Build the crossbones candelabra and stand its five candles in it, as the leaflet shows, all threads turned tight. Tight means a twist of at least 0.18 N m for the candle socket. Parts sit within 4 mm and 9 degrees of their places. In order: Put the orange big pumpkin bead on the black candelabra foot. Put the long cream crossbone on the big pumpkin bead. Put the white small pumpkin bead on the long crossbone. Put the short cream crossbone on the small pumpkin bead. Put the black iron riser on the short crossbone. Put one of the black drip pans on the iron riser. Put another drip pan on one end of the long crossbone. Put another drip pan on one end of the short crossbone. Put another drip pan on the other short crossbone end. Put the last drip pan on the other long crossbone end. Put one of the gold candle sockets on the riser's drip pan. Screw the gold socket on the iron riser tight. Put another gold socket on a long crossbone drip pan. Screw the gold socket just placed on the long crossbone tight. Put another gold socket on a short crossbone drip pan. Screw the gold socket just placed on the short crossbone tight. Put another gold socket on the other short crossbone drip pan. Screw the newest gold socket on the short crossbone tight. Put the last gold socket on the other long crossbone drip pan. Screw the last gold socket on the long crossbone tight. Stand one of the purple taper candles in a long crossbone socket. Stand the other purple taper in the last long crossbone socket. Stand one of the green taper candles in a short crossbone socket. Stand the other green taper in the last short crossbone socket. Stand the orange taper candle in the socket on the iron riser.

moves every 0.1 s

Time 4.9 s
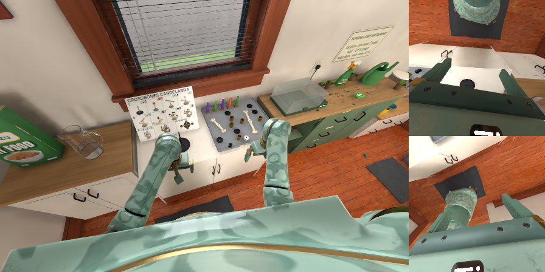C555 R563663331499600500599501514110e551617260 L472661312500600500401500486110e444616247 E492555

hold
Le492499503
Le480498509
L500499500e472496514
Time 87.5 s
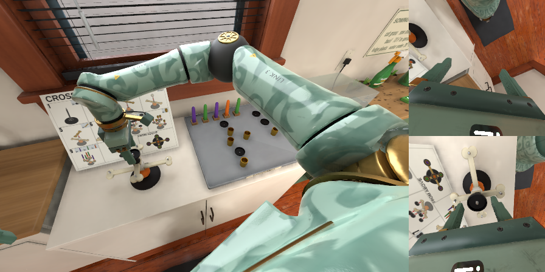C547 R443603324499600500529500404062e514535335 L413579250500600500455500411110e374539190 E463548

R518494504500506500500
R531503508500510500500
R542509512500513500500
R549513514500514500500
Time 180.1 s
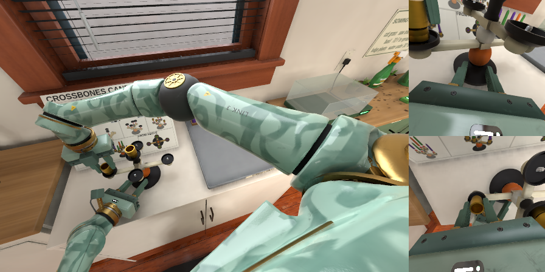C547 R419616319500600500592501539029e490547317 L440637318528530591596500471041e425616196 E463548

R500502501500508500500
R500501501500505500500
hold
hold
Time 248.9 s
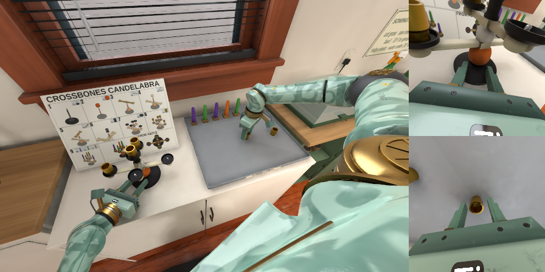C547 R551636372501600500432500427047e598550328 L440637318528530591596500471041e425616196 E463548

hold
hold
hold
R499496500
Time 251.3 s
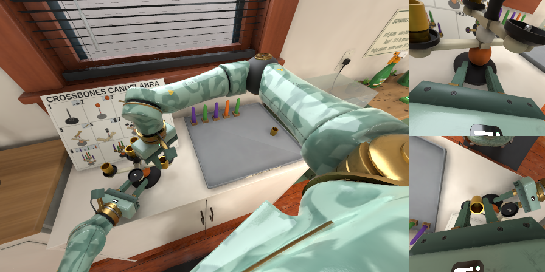C547 R466607316501600501439501421029e536548344 L440637318528530591596500471041e425616196 E463548

R455489470
R463490476500499501500
R476494485500499501500
R487497492
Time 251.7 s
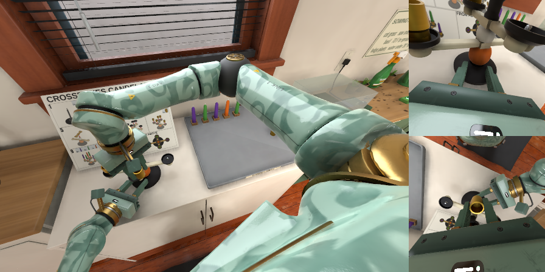C547 R452604307501600500440501420029e518546338 L440637318528530591596500471041e425616196 E463548

R494498496
R497499499
hold
hold
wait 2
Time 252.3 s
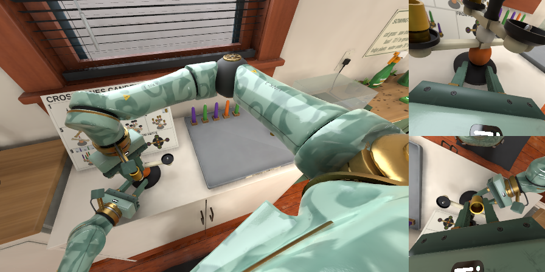C547 R451603306500600500440500420029e516546337 L440637318528530591596500471041e425616196 E463548

hold
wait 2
R496501504
R493502507
R490503509
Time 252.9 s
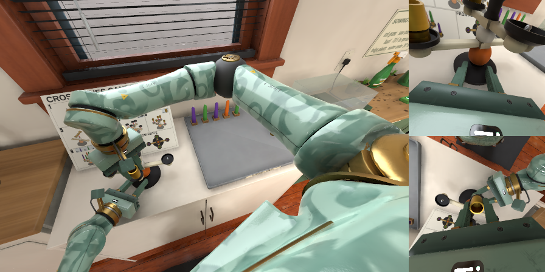C547 R449604308500600500440500420029e515546337 L440637318528530591596500471041e425616196 E463548

R489504510
R493506507
R497508503500500501500
R499506501500503501500
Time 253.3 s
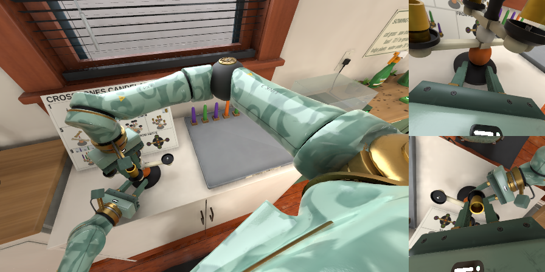C547 R447606310500600500439500421029e514547336 L440637318528530591596500471041e425616196 E463548

R500503500500506500500
R500501500500510500500
R500502501499513500500
R500503501499516500500
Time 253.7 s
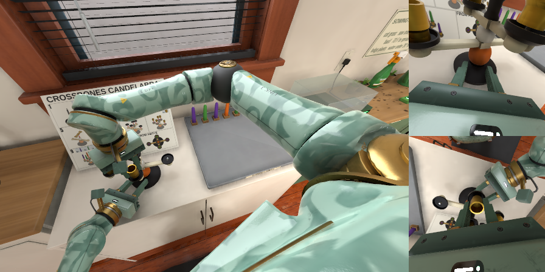C547 R447607310500600499427500432029e514549336 L440637318528530591596500471041e425616196 E463548

R500503501500517500500
R499502500500515500500
R499502500500512500500
R500502501500508500500
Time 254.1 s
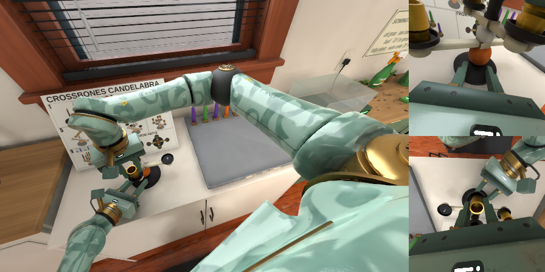C547 R447608310500600500414500449029e514551336 L440637318528530591596500471041e425616196 E463548

R500501501499504500500
R500501501499502500500
R500501501500501500500
hold
hold
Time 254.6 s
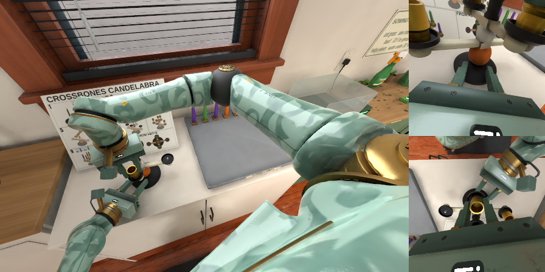C547 R447608310500600500413500451029e514551336 L440637318528530591596500471041e425616196 E463548

R500501501500500500490
hold
hold
hold
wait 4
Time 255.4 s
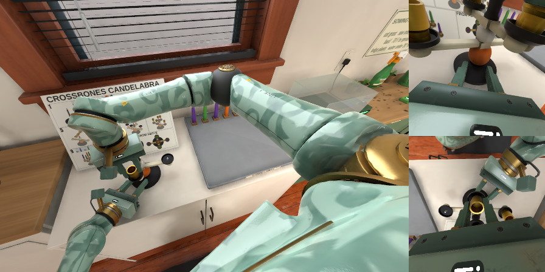C547 R447608310500600500413500451029e514551336 L440637318528530591596500471041e425616196 E463548

R500501501499511500500
R499501501499530500500
R499501501499544500500
R499501501499548500500
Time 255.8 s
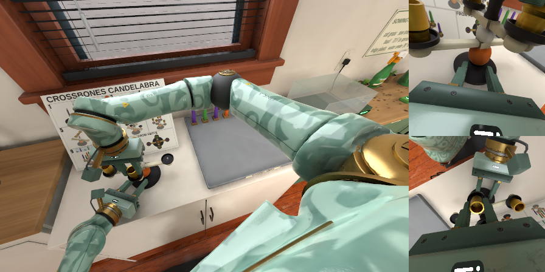C547 R447608310500600500401500488029e514554336 L440637318528530591596500471041e425616196 E463548

R500501501499549500500
R500501501499549500500
R500501502499549500500
R500501502499549500500
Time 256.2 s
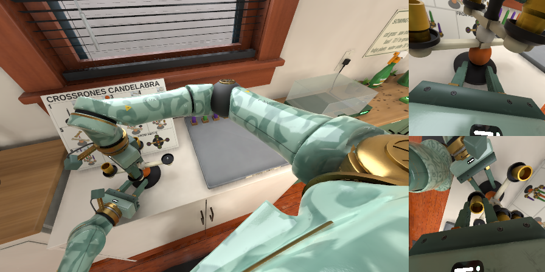C547 R447608310500600500419500558029e514559335 L440637318528530591596500471041e425616196 E463548

R499501502499548500500e500508498
R500501502499548500500
R500501502499548500500
R500501502499548500500
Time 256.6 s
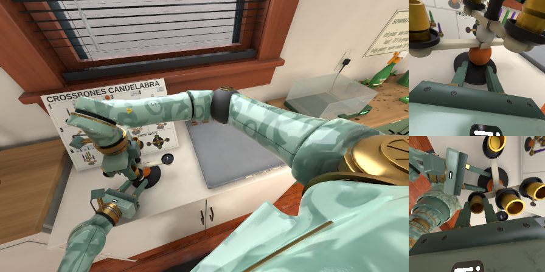C547 R447608310500600501488499599029e514563334 L440637318528530591596500471041e425616196 E463548

R500501502499538500500
R500501502499518500500
hold
hold
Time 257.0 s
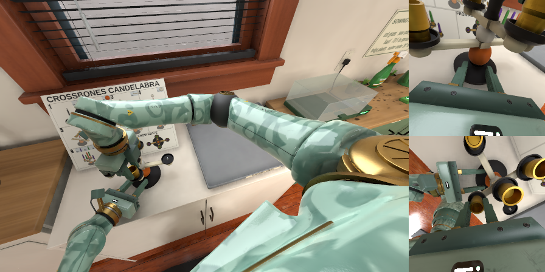C547 R447608310500600500513500599029e514566333 L440637318528530591596500471041e425616196 E463548

R500500502499500500510
R500499502499497500500
R500499502500477500500
R500500500500456500500
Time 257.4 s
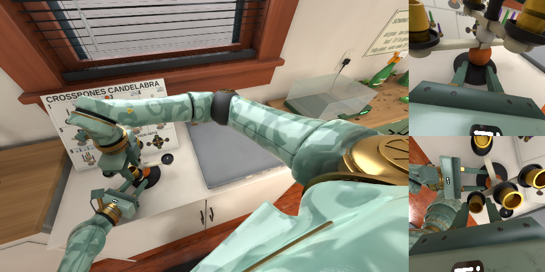C547 R447608310500600500499500600039e514565333 L440637318528530591596500471041e425616196 E463548

R499500500500448500500
R499500501500447500500
R500500501501447501500
R500500500501447501500
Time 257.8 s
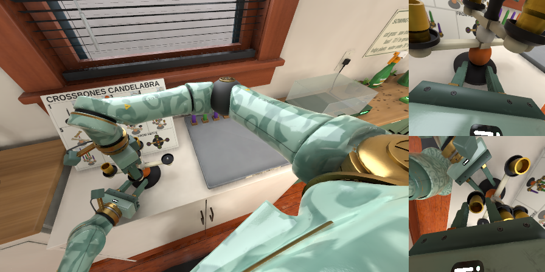C547 R447608310500600500421500561039e514558335 L440637318528530591596500471041e425616196 E463548

R500500500500446500500
R500500500500446500500
R500500500500447501500
R500500501501447501500e501490502
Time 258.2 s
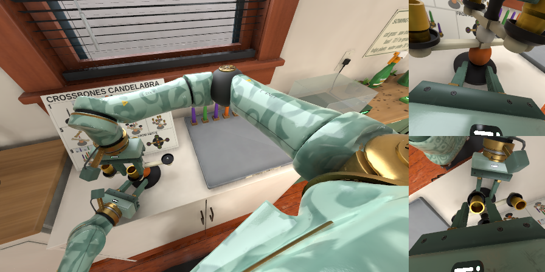C547 R447608310500600500401500484039e514551336 L440637318528530591596500471041e425616196 E463548

R499500501501447501500
R499500500500447500500
R500500500500446500500
R500500501501446501500
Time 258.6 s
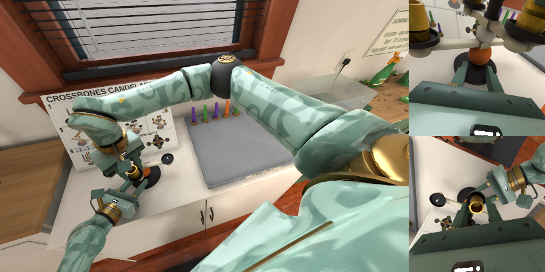C547 R447608310500600500445500417039e514546336 L440637318528530591596500471041e425616196 E463548

R500500501501447501500
R500500501500447500500
R499500500500446500500
R499500500500446501500
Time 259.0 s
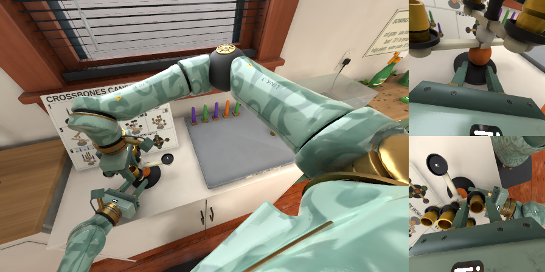C547 R447608310500600500523500403039e513541336 L440637318528530591596500471041e425616196 E463548

R500500501500447501500
R501501501501447500500
R500500501501447501500
R499500500500447501500e499495499
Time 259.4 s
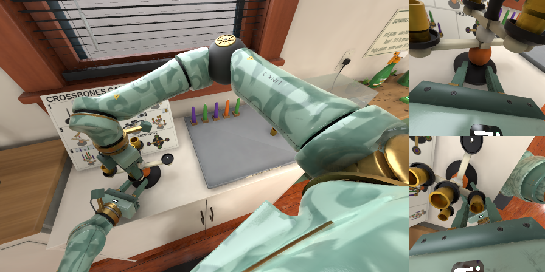C547 R447608310500600500586500449039e512536335 L440637318528530591596500471041e425616196 E463548

R500500501500446500500
R500500501501450500500
R499500500500469500500
R499500500500489500500
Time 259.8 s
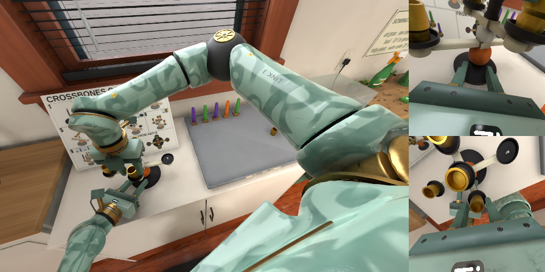C547 R447608310500600500600500505039e512534335 L440637318528530591596500471041e425616196 E463548

hold
hold
R500501501500501500462
hold
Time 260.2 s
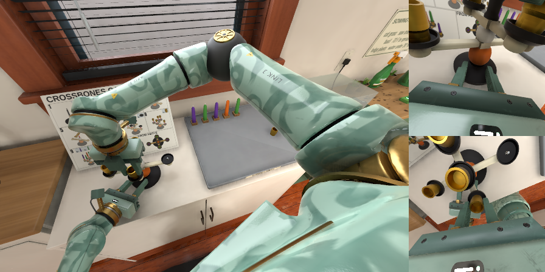C547 R447608310500600500600500505029e512534335 L440637318528530591596500471041e425616196 E463548

hold
hold
R500501501500512500500
R499501501499533500500
R499501501499548500500
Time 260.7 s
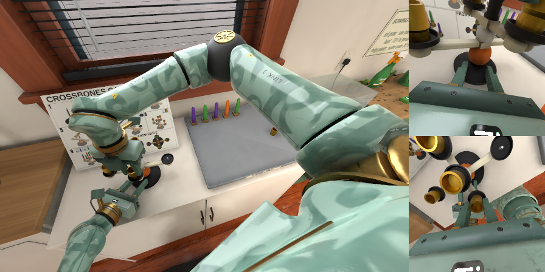C547 R447608310500600500598500482029e512535335 L440637318528530591596500471041e425616196 E463548

R500501501499552500500
R500500501499552500500
R500500501499553499500
R500500501499553499500
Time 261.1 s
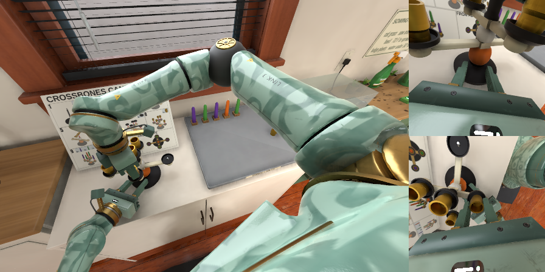C547 R447608310500600500556500417029e513538336 L440637318528530591596500471041e425616196 E463548

R500500501499553499500e502513502
R500500501499552499500
R500500501499552500500
R500500501499553500500
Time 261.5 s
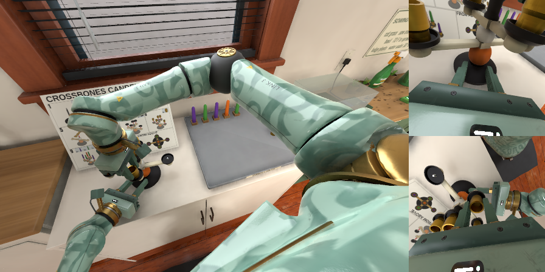C547 R447608310500600500480500402029e513543336 L440636318528530591596500471041e425616196 E463548

R500500501499553499500
R500500501498553499500
R500500500498553500500
R500500500499552500500
